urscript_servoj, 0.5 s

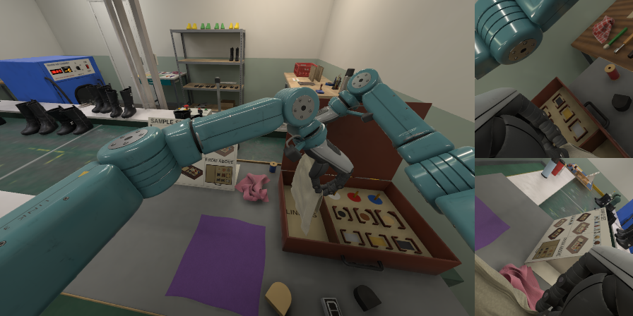R joints 87 28 -47 48 90 -95 -59, 602 -235 254, -1 0 -100, 23 97 0, 0, tips 15 35 124, 23 46 124, 4 47 125. L joints 96 -12 -76 65 100 -69 -24, 404 -206 255, -1 0 -100, 16 99 0, 0, tips 15 -42 122, 20 -55 125, 4 -54 124. Torso joints 353. Base. Head 0 37. Camera 140 0 552, 80 0 -60, 0 -100 0
servoj([1.5157, 0.4905, -0.8253, 0.8331, 1.5774, -1.6508, -1.0238]) # right
rq_move(255) # right
set_thumb([0.015, 0.035, 0.124]) # right
set_index([0.023, 0.046, 0.124]) # right
set_middle([0.004, 0.047, 0.125]) # right
servoj([1.6731, -0.2049, -1.3292, 1.1286, 1.7422, -1.1990, -0.4265]) # left
rq_move(255) # left
set_thumb([0.015, -0.042, 0.122]) # left
set_index([0.020, -0.055, 0.125]) # left
set_middle([0.004, -0.054, 0.124]) # left
set_torso([0.353])
set_base([0.000, 0.000, 0.0000])
set_head([0.0015, 0.6486])

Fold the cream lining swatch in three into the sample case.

servoj([1.4615, 0.4785, -0.6133, 0.9605, 1.4299, -1.7474, -0.9579]) # right
set_thumb([0.017, 0.050, 0.119]) # right
set_index([0.020, 0.037, 0.121]) # right
set_middle([0.005, 0.043, 0.123]) # right
servoj([1.5785, -0.2376, -1.1308, 1.2040, 1.5059, -1.3518, -0.3540]) # left
rq_move(254) # left
set_thumb([0.017, -0.050, 0.119]) # left
set_index([0.020, -0.048, 0.122]) # left
set_middle([0.004, -0.052, 0.124]) # left
set_torso([0.301])
set_head([0.0029, 0.6482])
